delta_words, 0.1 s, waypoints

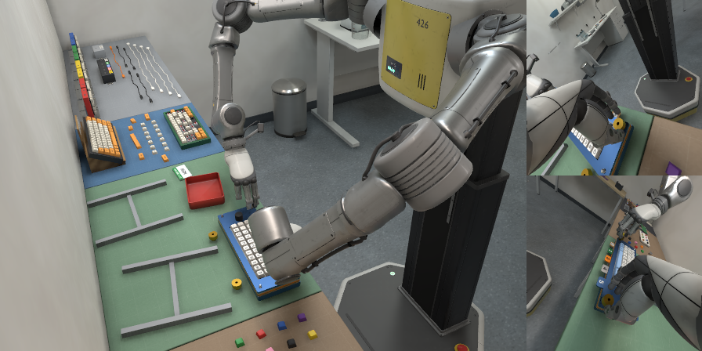R -91 786 1024, 0 100 2, 23 1 -97, 30, tips 15 27 134, 26 74 135, 7 73 136, -11 44 71. L 20 788 760, -1 100 0, -29 -1 -96, 30, tips 15 -28 134, 26 -73 135, 7 -74 136, -11 -44 71. Base. Camera 854, -4 57 82, 100 7 0

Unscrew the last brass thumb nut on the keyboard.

R right 1 near 1 tipnear 1 cw 17 tipleft 1 close 1t500501500r500500499 L left 1 up 1 away 1 cw 17 tipright 1 open 1t500501500i500500500r500500499 B500500500
